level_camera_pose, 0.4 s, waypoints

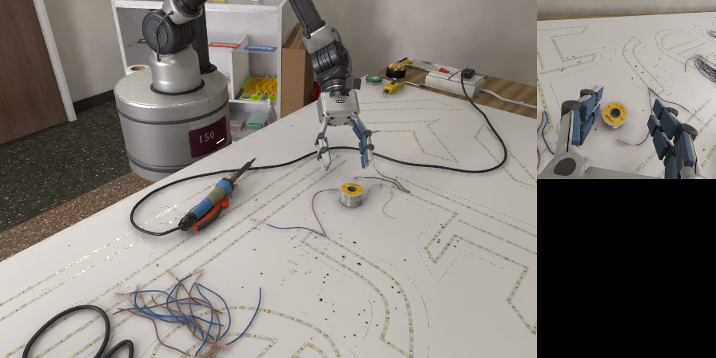R 167 486 800, 8 59 -80, -99 -1 -11, 79. Camera 585, 0 56 83, 100 1 0
R542622450508559420401499489079

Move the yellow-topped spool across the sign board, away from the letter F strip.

R545622451509559420401500488079
